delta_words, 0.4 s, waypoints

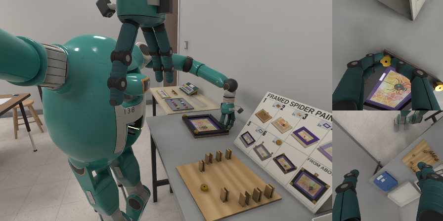R -35 69 302, 0 100 0, 42 0 91, 126, tips 0 -75 146, 12 74 147, -12 74 147. L 328 460 908, 2 100 -1, -79 0 -61, 15, tips 0 15 145, 12 -17 146, -12 -18 146. Base. Camera 1264, 0 37 93, 100 1 0

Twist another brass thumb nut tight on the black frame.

R down 1i500500500m500500500 L away 2 cw 24 tipright 1 close 14t500478489i500518493m500520492 B500500500
